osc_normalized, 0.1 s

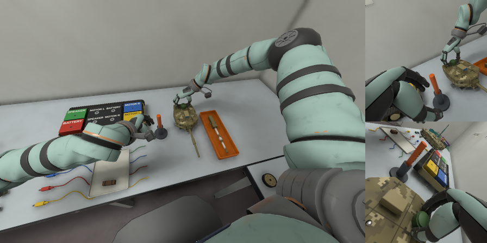R 576 -229 864, 0 0 -100, 29 96 0, 38, tips 13 14 105, 18 64 105, 4 64 105. L 417 -41 951, 2 -46 -89, -99 10 -8, 47, tips 13 -10 104, 17 -69 106, 3 -69 105. Base. Head -22 43. Camera 157 -31 1322, 55 -27 -79, -37 -93 6

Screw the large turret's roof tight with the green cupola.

[0.003, -0.007, -0.002, -0.003, -0.002, 0.260, 0.21, -0.001, -0.026, 0.000, 0.000, 0.000, 0.000, 0.000, -0.006, 0.000, 0.002, -0.003, -0.001, 0.000, 0.000, 0.000, -0.16, 0.000, 0.000, 0.000, 0.000, 0.000, 0.000, 0.000, 0.000, 0.000, 0.000, 0.000, 0.000, 0.000, 0.000]
